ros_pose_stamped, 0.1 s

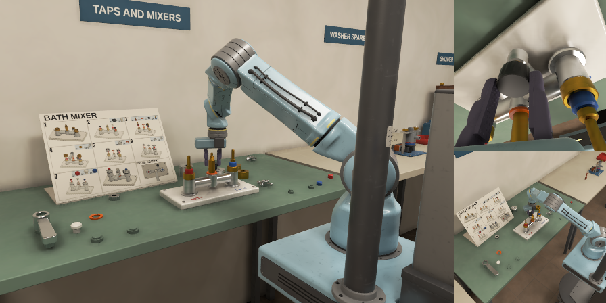R 629 29 95, 1 0 -100, -41 -91 0, 32. Base. Camera -388 697 397, 80 -56 -21, -57 -82 1
pose: {position: {x: 0.6295, y: 0.0294, z: 0.0953}, orientation: {x: -0.978, y: 0.211, z: -0.003, w: 0.001}}
gripper: {position: 0.0320}
base: {forward: 0.0000, left: 0.0000, turn_left: 0.000}

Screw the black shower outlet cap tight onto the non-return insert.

pose: {position: {x: 0.6272, y: 0.0306, z: 0.0943}, orientation: {x: -0.958, y: 0.286, z: 0.001, w: 0.004}}
gripper: {position: 0.0000}
base: {forward: 0.0000, left: -0.0002, turn_left: 0.000}
